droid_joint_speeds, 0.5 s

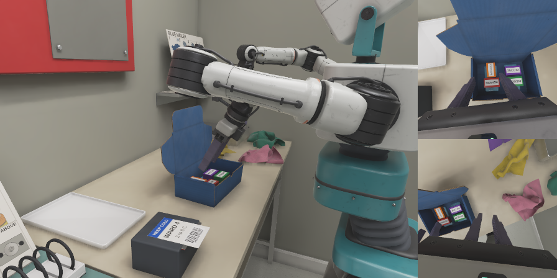R joints 116 39 -103 97 -73 90 -101, 475 -186 211, 5 -2 -100, -39 -92 0, 30. L joints 103 24 -103 119 -111 83 -75, 462 70 121, 47 5 -88, 14 -99 2, 71. Torso joints 377. Base. Camera 33 784 429, 50 -83 -27, -85 -52 3

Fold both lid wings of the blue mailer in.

[-0.09, -0.72, -0.11, -1.33, 0.27, 0.26, 1.02, 0.76, 0.27, 0.43, 0.30, -0.38, 0.80, 0.44, 0.27, 0.76, 0.002, 0.000, 0.000, 0.000]
